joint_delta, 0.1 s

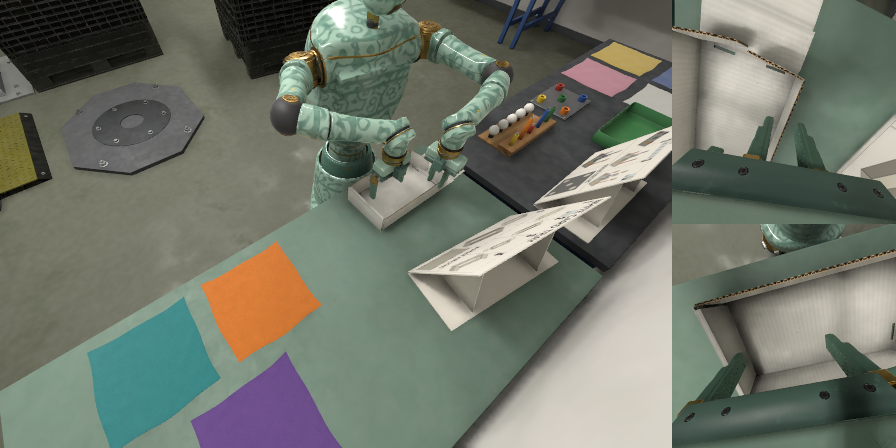R joints 118 32 -109 107 126 -91 88, 493 -127 79, -1 0 -100, -18 98 0, 110. L joints 106 13 -92 82 126 -107 31, 547 25 85, -1 -1 -100, 95 31 -1, 30. Torso joints 214. Base. Camera 1005 -571 818, -51 26 -82, 45 89 0

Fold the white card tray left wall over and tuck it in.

R494498499499492504500500 L521540492548517510568496 B500500500
